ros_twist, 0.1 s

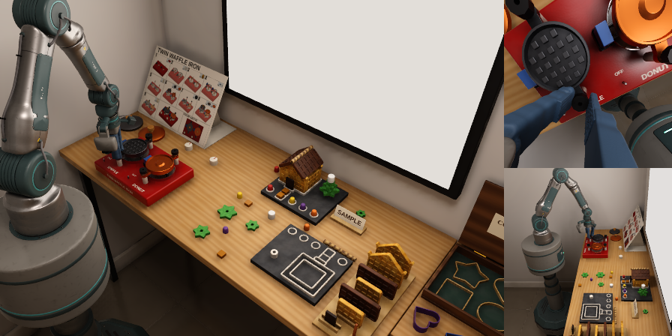R 383 204 101, -1 0 -100, -64 -77 1, 24. Base. Camera -185 -1105 1139, 53 56 -63, 73 -68 0

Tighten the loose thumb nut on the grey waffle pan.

twist: {linear: {x: -0.010, y: 0.029, z: 0.000}, angular: {x: -0.08, y: -0.05, z: -2.18}}
gripper: {position: 0.011}
cmd_vel: {linear: {x: 0.000, y: 0.000}, angular: {z: 0.00}}
